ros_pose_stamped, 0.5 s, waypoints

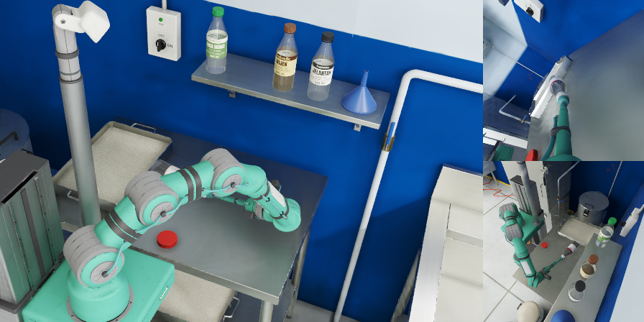R 126 570 36, -95 20 -24, 31 64 -70, 40. Camera 664 -753 1365, -24 73 -64, 93 36 6
pose: {position: {x: 0.1263, y: 0.5698, z: 0.0364}, orientation: {x: -0.384, y: -0.688, z: 0.183, w: 0.588}}
gripper: {position: 0.0400}

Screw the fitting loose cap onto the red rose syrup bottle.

pose: {position: {x: 0.1131, y: 0.5729, z: 0.0302}, orientation: {x: -0.381, y: -0.689, z: 0.181, w: 0.590}}
gripper: {position: 0.0000}
